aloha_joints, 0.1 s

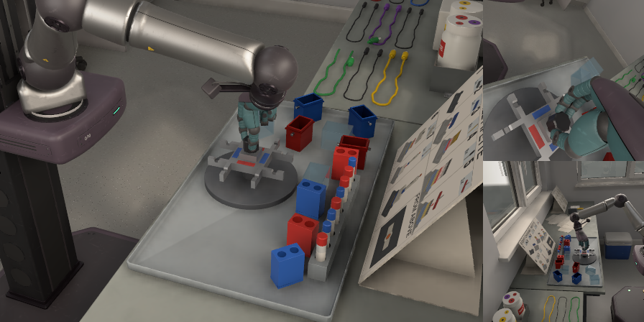R joints 39 50 51 74 -4 89 -116, 525 -11 103, 0 0 -100, -53 85 0, 22, tips 16 30 124, 23 66 125, 5 67 125, -9 40 59, -21 40 53. Torso joints 548. Base. Camera 882 -968 778, -30 76 -58, 93 36 -1
[0.678, 0.867, 0.883, 1.286, -0.064, 1.545, -2.017, 0.23, 0.016, 0.030, 0.124, 0.023, 0.066, 0.125, 0.005, 0.067, 0.125, -0.009, 0.040, 0.059, -0.021, 0.040, 0.053, 0.548, 0.000, 0.000, 0.000]

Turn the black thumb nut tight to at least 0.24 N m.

[0.812, 0.728, 0.854, 1.498, 0.124, 1.191, -1.731, 0.07, 0.018, 0.057, 0.113, 0.022, 0.051, 0.121, 0.006, 0.051, 0.119, -0.010, 0.040, 0.058, -0.021, 0.041, 0.051, 0.548, 0.000, 0.000, 0.000]
